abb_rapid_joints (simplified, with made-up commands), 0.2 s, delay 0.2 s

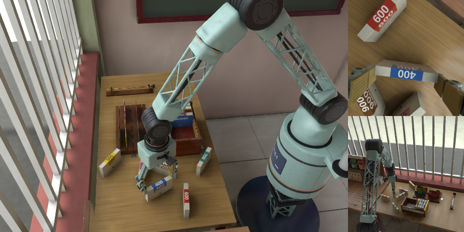R joints -11 38 110 0 31 -106, 738 144 86, 0 0 -100, 89 46 0, 120. Torso joints 91. Base. Camera 798 876 1156, -12 -71 -69, -99 14 2
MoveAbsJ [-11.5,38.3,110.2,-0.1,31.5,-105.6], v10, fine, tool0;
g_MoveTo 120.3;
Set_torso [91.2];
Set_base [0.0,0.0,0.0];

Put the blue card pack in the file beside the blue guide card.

MoveAbsJ [-10.2,32.9,109.4,-0.2,38.2,-95.5], v300, fine, tool0;
g_MoveTo 117.7;
Set_base [0.0,0.2,0.0];
